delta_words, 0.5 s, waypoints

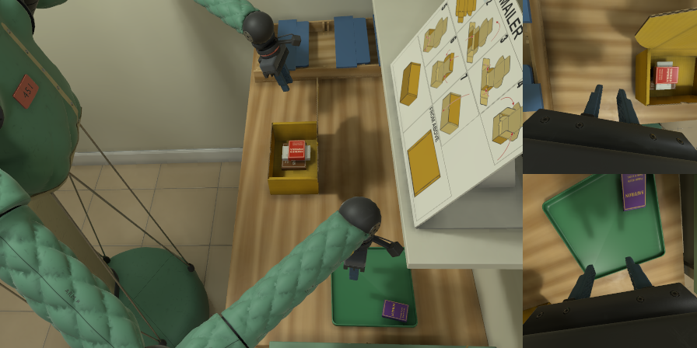R 101 1073 529, 0 100 0, -23 0 -97, 55. L -41 1015 1120, 31 94 -11, -31 -1 -95, 27. Base. Camera 1161, -9 79 61, 99 12 0

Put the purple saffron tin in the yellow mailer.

R right 88 down 22 near 91 cw 5 L right 0
